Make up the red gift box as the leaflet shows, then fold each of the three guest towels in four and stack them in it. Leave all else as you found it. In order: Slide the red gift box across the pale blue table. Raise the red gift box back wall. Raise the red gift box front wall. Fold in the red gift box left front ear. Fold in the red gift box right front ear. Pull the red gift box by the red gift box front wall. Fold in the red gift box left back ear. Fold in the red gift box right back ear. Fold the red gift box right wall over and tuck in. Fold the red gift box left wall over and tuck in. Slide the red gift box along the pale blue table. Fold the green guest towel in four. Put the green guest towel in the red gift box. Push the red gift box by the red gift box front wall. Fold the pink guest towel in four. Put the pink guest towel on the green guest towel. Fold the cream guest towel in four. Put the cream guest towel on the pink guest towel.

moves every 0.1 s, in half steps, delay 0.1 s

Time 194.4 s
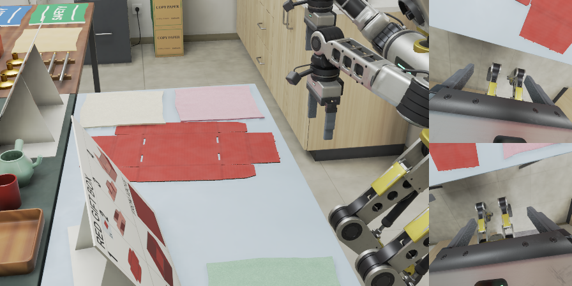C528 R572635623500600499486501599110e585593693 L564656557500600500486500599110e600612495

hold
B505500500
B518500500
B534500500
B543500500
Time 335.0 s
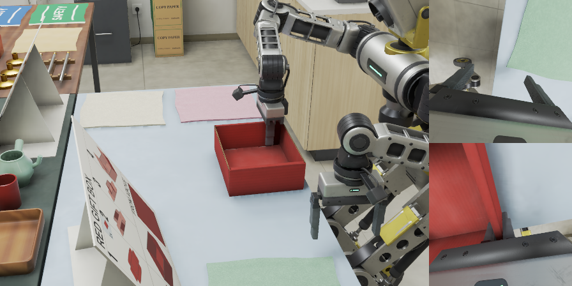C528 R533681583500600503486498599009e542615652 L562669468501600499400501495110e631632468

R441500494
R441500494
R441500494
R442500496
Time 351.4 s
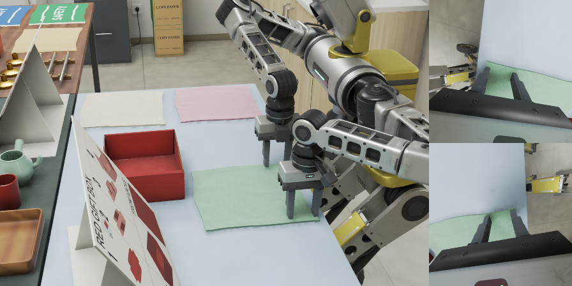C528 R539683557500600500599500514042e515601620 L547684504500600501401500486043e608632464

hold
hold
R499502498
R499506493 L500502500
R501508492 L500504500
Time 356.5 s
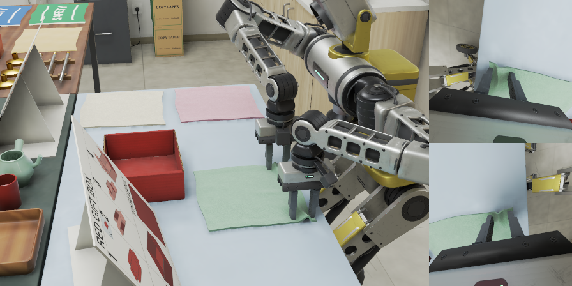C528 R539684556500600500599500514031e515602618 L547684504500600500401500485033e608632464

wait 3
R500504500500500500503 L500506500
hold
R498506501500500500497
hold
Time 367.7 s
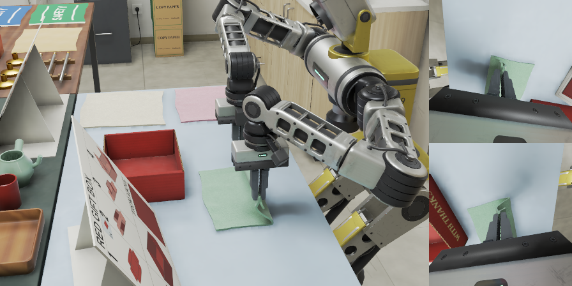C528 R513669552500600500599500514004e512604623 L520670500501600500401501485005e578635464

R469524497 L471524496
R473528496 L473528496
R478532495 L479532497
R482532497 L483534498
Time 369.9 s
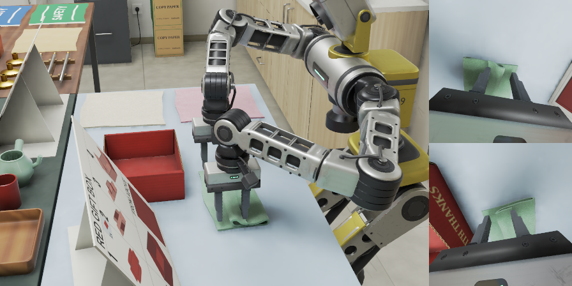C528 R500680550499600500599500514044e510612620 L508680498500600500401500485043e571638466

L500496500
R500498500
hold
hold
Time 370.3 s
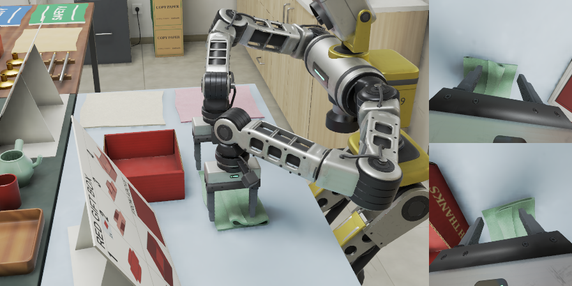C528 R500679550499600500599500514077e510612620 L508680498500600500401500485076e571638466

hold
R500508500 L500508500
R497514500500500500492 L500514500500500500492
R494514499 L493512498
R489508499500500500492 L487508497500500500493
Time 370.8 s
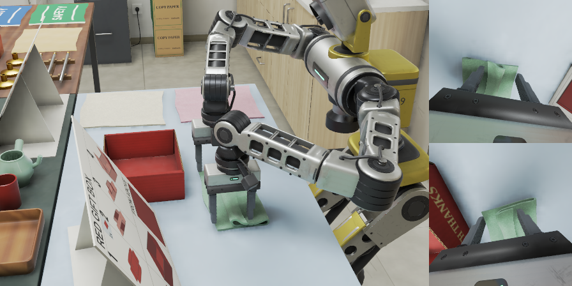C528 R500681550500600500599500514069e510613620 L508682498500600500401500485068e571638466

R485504497 L486504499
R485500497500500500493 L485502497500500500493
R485500497 L485500497
R483500498500500500493 L483500498500500500493
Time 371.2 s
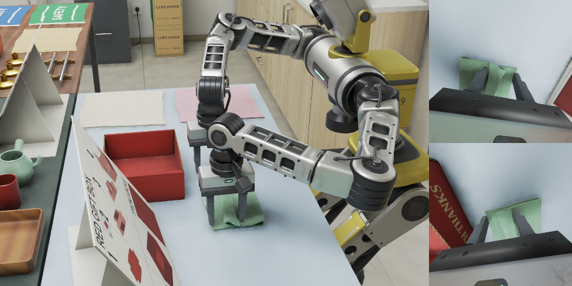C528 R497682549500600500599500514054e510614619 L504682497501600500401501485054e568639467

R483500498 L483500498
R485500497500500500493 L485500497500500500493
R485500497 L486500499
R486500499500500500493 L485500497500500500493
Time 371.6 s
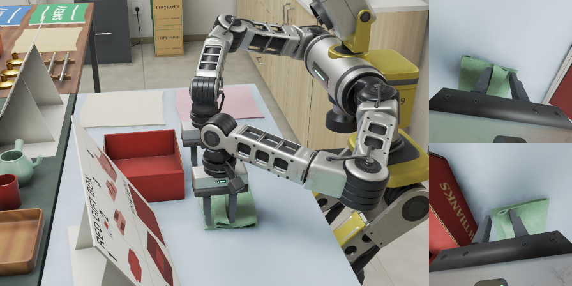C528 R493682549500600500599500514033e510616618 L500682497501600500401501485033e565639468

R486500499 L485500497
R485500497500500500492 L485500497500500500492
R485500497 L485500497
R486500499 L486500499
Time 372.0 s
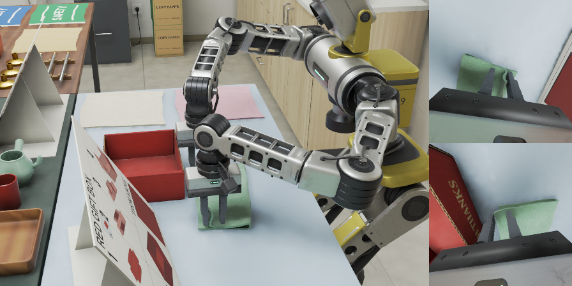C528 R490682549500600500599500514026e510617617 L497682496501600500401501485025e563639469

R492500499 L492500499
hold
hold
hold
R502492499 L497494500500500503514
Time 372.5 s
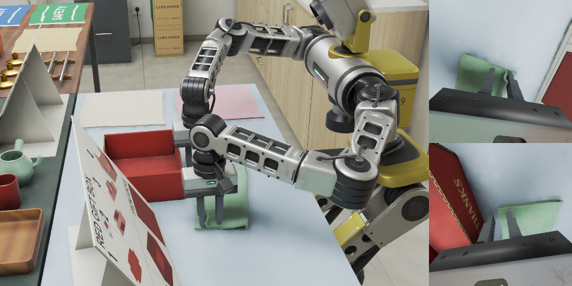C528 R489682549500600500599500514026e510617617 L496682496501600500401501485025e562639469

R503482500498500501508 L492486499500500503530
R510468512 L483474498
R513458525500500500511 L479466499500502500500
R514468530e498466533 L486470501500508500500
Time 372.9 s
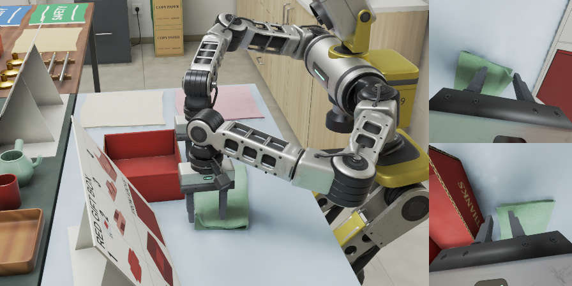C528 R491675552499600500599501514038e510613620 L493676496500600500401500487055e559638470

R510484531500500500508 L497476505500516500500
R509490539 L500476510500526500500
R512488549500500497509 L503472516498532501500
R515486555 L505480519498534501500
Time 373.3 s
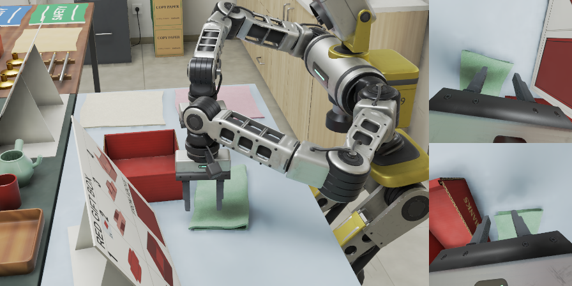C528 R493672560499600500599501514055e508608630 L493671498499600500400499504055e557636471

R515486555500500500509 L505492519500536500500
R515486555 L508500519500536500500
R513486557502500499506 L509500521500534500500
R512492555 L508502519499534498500
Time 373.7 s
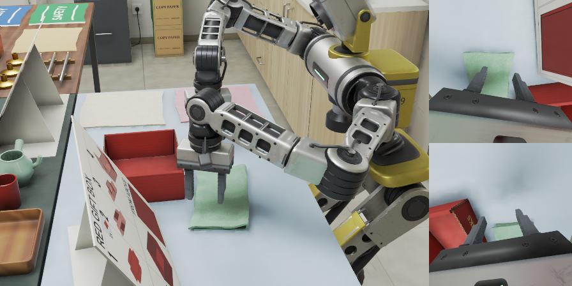C528 R496669572499600500599501515070e508604643 L495670502499600500405499530055e557636471

R510498556500500500505 L508502519499536498500
R510502559 L508502519500536500500
R509502558502500499504 L508500522500534500500
R509502558502500499500 L507502521500534500500
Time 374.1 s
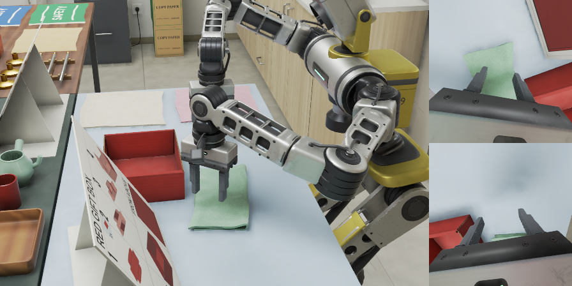C528 R499669584499600500599501515079e509603655 L496671507499600500416500554055e556636472

R509502558500500500505e512494555 L508502519500536500500
R509502558e515494555 L509502521502536499500
R509502558502502499505 L508502522502534499500
R510504559 L507502521500534500500
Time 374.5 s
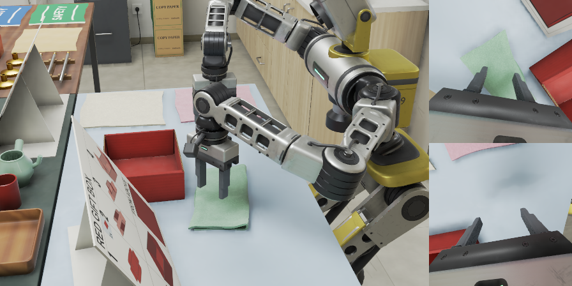C528 R501670599500600500599500514089e512603668 L498671512500600500436499577055e556637472

R510502559500500500505 L508500519500534500500
R509502558500500500500 L509500521500534500500
R509502558502500499504 L508500519500536500500
R509504558 L507502521500536500500
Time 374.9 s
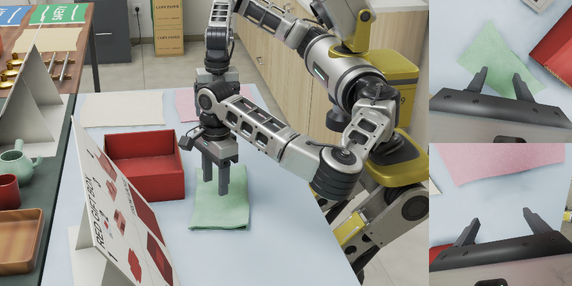C528 R503670610500600500599500514098e516605680 L500671516499600500456499590055e555637473

R509504558500500500505 L507502521500534500500e494492502
R509502558e533508553 L509502521500534500500e494494502
R510502559500502500505 L509500521500534500500e494496502
R510502556 L507500521500536500500e494492505
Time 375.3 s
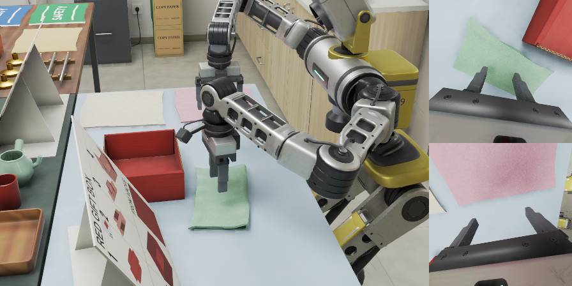C528 R505671623499600499599501513108e524608692 L502672520499600500480500598055e554636473

R510504556 L507500521500534500500e496488501
R507500546 L507500515500528500500e496488501
R504502533502500499500 L505502509500520500500e498496501
R503500516 L502500506500510500500
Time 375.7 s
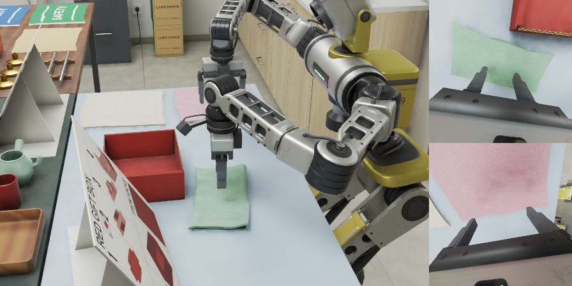C528 R506671633499600499599501513108e530611701 L503672524499600500502500600055e553634474

hold
L500502500
hold
hold
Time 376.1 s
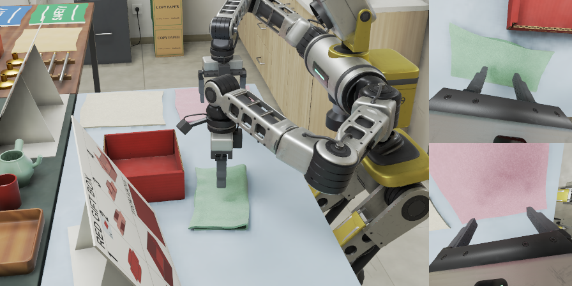C528 R507671633500600500599500513108e530611701 L503672524499600500503500600055e553634474

hold
L499512498
L499524498
L499530498
L497530497
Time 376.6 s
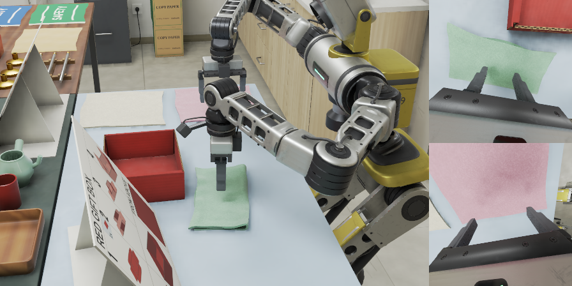C528 R507671633500600500599500513108e530611701 L503676524500600500503500600055e553636474

L497530497
L497528497
L499518498
hold
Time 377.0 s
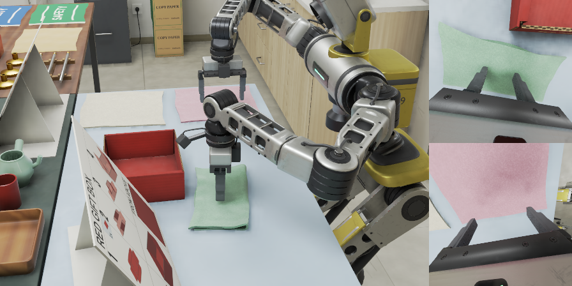C528 R507671633500600500599500513108e530611701 L502682523500600500503500600055e554638473

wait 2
L500502500
L500504500
L500506500
L500504500500502500500
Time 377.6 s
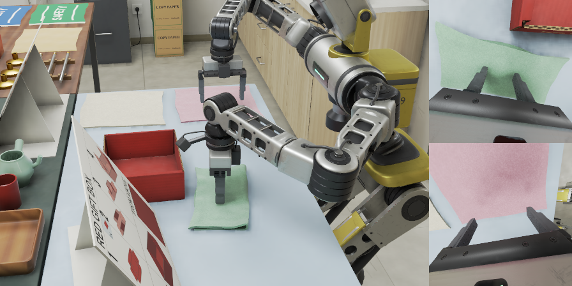C528 R507671633500600500599500513108e530611701 L502682523499600500503500600055e554638473

L500504500
L500504500
L501504502
L501504502
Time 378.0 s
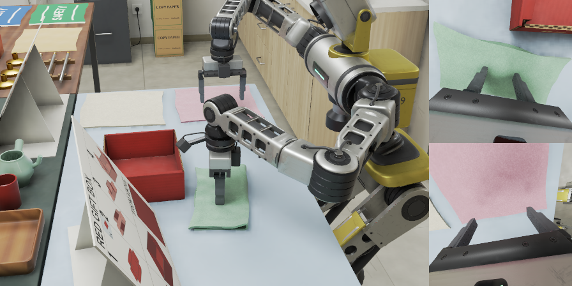C528 R507671633500600500599500513108e530611701 L502683523499600500504500600055e554639473

L500506500
L500506500500500500495
hold
hold
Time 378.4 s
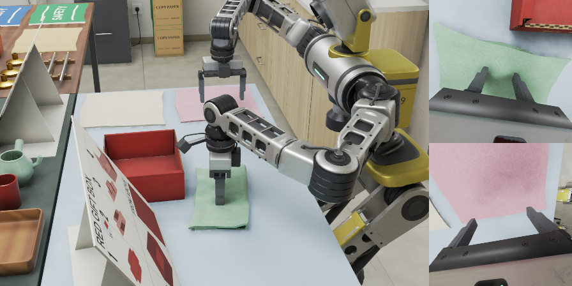C528 R507671633500600500599500513108e530611701 L502683523499600500504500600050e554639473

L501506502
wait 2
L502506499
hold
L501508502499500498494
hold
L503506500
L502506499502500499500
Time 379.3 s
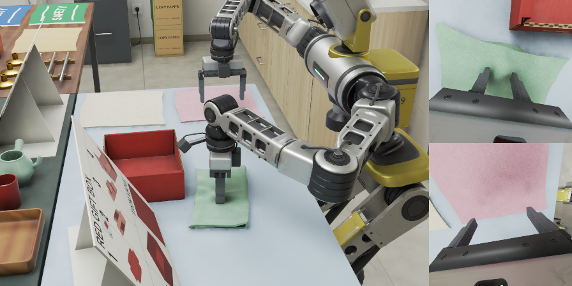C528 R507671633500600500599500513108e530611701 L502683523499600499504501600045e554639473

L502508499502500499494
hold
L503508500500500500495
hold
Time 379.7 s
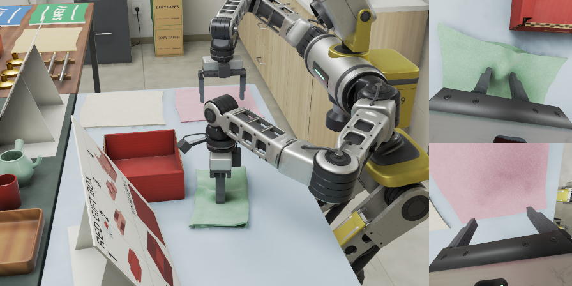C528 R507671633500600500599500513108e530611701 L503683523499600500504500600034e554639473

L504506499499500498497
hold
L503508500500500497497
hold
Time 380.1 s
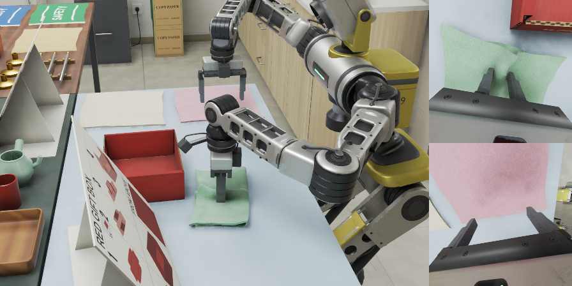C528 R507671633500600500599500513108e530611701 L503683523499600500504500600028e554639473

L503508500502500499497
hold
L503506500499500498497
L503506500499500498500
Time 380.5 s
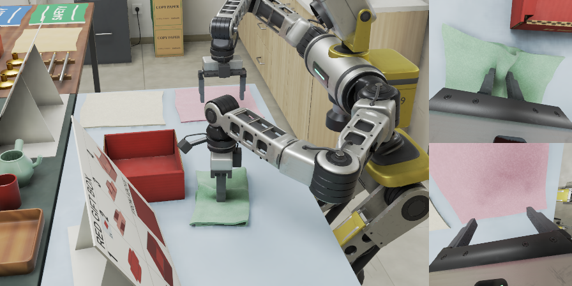C528 R507671633500600500599500513108e530611701 L503683523499600500503500600023e554639473

L503506500500500500497
hold
L503506500500500497496
hold
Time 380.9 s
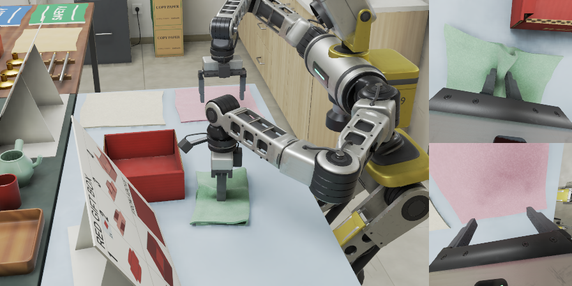C528 R507671633500600500599500513108e530611701 L503683523499600500503500600018e554639473

L503506500500500500493
L503506500500500500500
L503506500502500499492
hold
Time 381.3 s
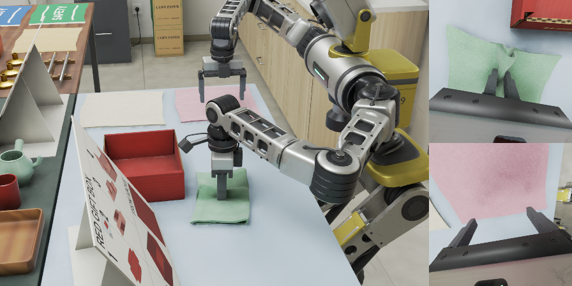C528 R507671633500600500599500513108e530611701 L503683523499600500503500600012e555639473

L504506499499500498494
L504508499499500498494
L503508500499500498494
hold
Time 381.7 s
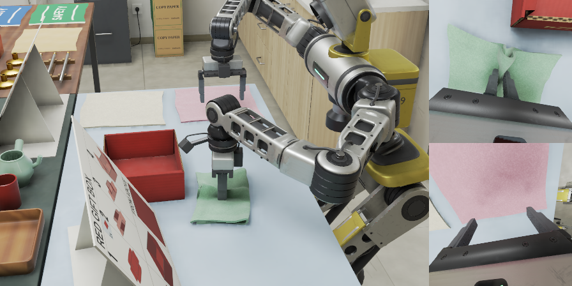C528 R507671633500600500599500513108e530611701 L504683523499600500503500600012e555639473

hold
hold
L503498500502502499500
L503486500
L502472499
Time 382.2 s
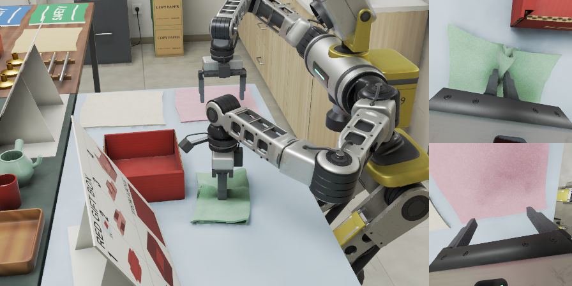C528 R507671633500600500599500513108e530611701 L504683523499600500504500600012e555638473

L499458498
L500454500
L500454500
L500454500
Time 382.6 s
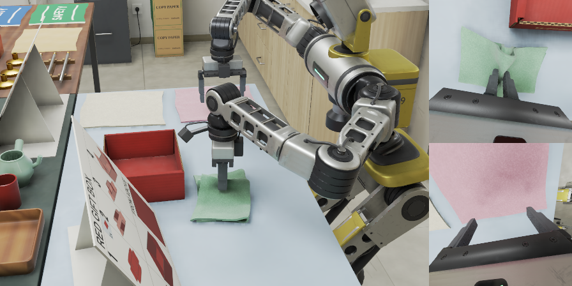C528 R507671633500600500599500513108e530611701 L504674523499600500504500600012e554635473

L500454500500500497500e494472505
L500454500e498464501
L500454500e500460503
L497454500e501458504
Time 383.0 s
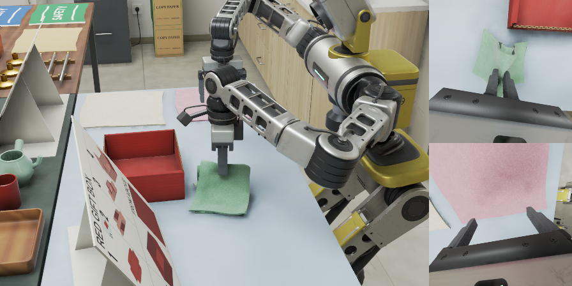C528 R507671633500600500599500513108e530611701 L504664523501600500504500600012e553628474

L494456502500498500500e499462506
L489458506501496502500e495464509
L486462509501496502500e493460514
L481464511500494503500e490462516
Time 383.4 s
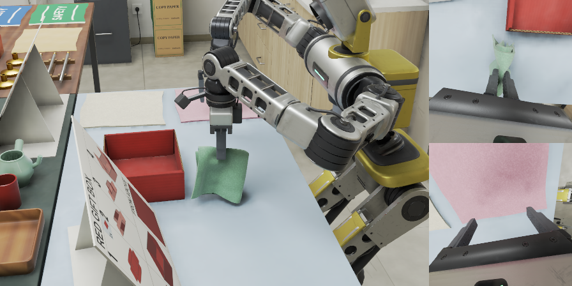C528 R507671633500600500599500513108e530611701 L502654524500600501502499600012e552619476

L473464515500492503500e483470520
L472468516500492503500e479476522
L472468516500494503500e484470524
L472466516499494506500e486466524
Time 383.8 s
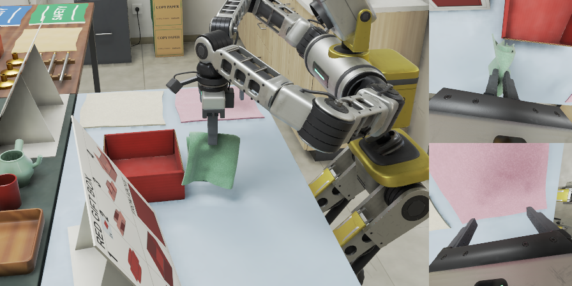C528 R507671633500600500599500513108e530611701 L496646527498600500496500600012e548613481

L473466515499492506500e486470524
L479474512500492503500
L484482508
L491490505
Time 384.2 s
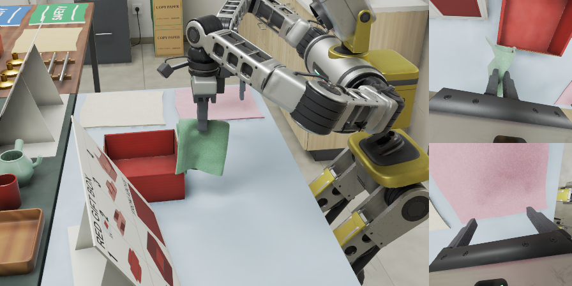C528 R507671633500600500599500513108e530611701 L491640530496600500491500600011e545608485

hold
hold
hold
hold
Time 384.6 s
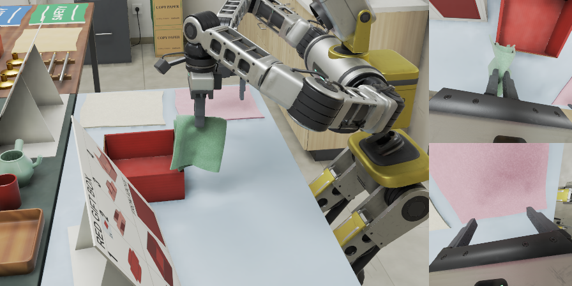C528 R507671633500600500599500513108e530611701 L491640530496600500492500600011e545608486

hold
hold
hold
hold
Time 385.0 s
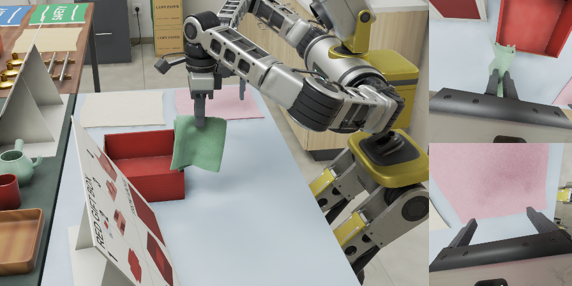C528 R507671633500600500599500513108e530611701 L491640530496600500492500600011e545608486

hold
hold
hold
hold
L501500504500494500500
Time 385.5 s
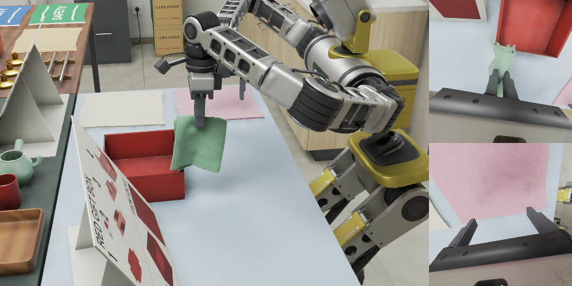C528 R507671633500600500599500513108e530611701 L491640530496600500492500600011e545608486

L502500509500486500500
L505500512502478499500
L506500513502474499500
L506500516500472497495
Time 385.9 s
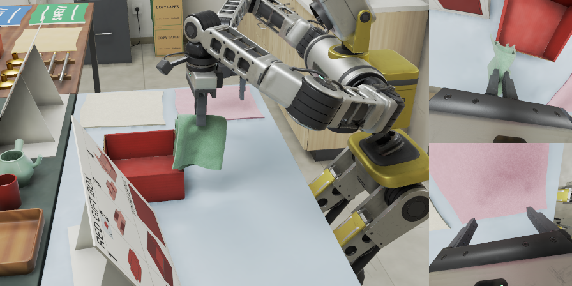C528 R507671633500600500599500513108e530611701 L492640533496600500474500597010e545607487

L507498518500470497495
L506498516502470499500
L506500516502470499500
L506502516502470496495
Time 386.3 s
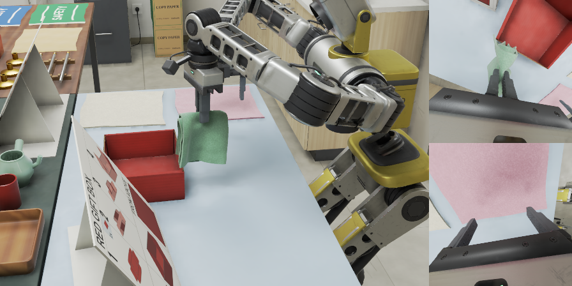C528 R507671633500600500599500513108e530611701 L493640536498600500456499590009e544606488

L507500518502472496500
L506500516502470499500
L506500516502470499500e499490506
L506502516500470497500e501488507
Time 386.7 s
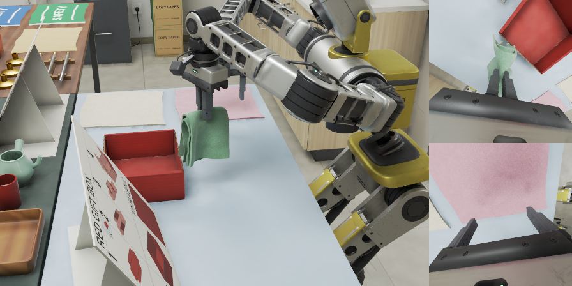C528 R507671633500600500599500513108e530611701 L494640540500600501435500576009e543605490

L504502515500470497500
L502504512500470500500
L499506511500470500500
L500508513500470500500
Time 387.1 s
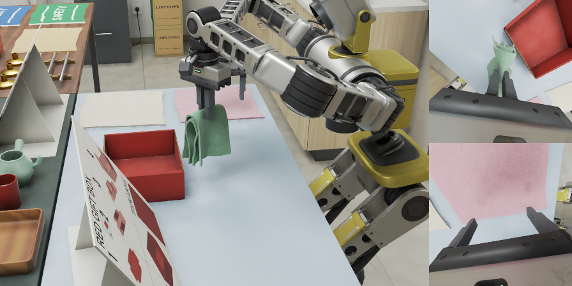C528 R507671633500600500599500513108e530611701 L495641543501600501421500562009e542603491

L500508513500470500500
L500508510500470500500
L499506511500470500500
L500506513500470500500
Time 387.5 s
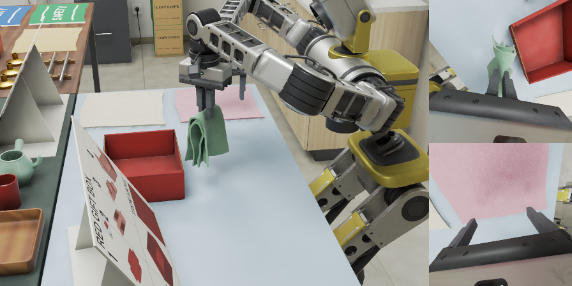C528 R507671633500600500599500513108e530611701 L495642545501600501410500543009e542603492

L500506513500468500500
L500508510500468500500
L499508511500470500500
L500508513500470500500e499488508
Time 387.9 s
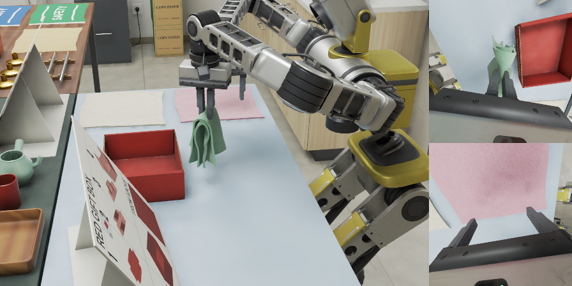C528 R507671633500600500599500513108e530611701 L495644548501600501402501519009e541602494

L500506513500470500500
L500506510500470500500
L499508511500470500500
L490512510500472500500
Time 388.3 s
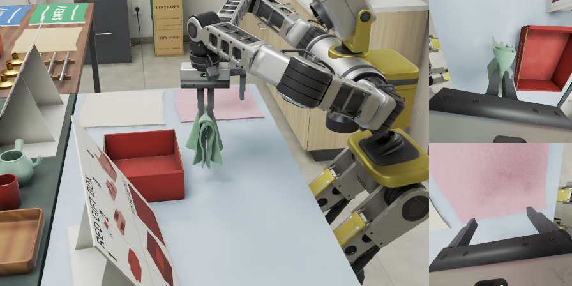C528 R507671633500600500599500513108e530611701 L495646550501600501400501499009e541600495

L481516508500476500500
L461524503500484500500
L443530500501490502500
L434532495500496503500
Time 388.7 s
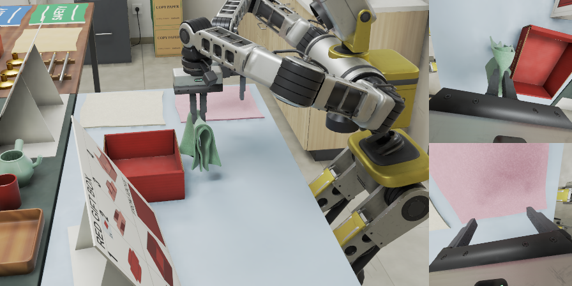C528 R507671633500600500599500513108e530611701 L487651551501600501401501486008e536603499

L434530492499498506500
L445522493
L461514493498500504500
L479506497498500504500
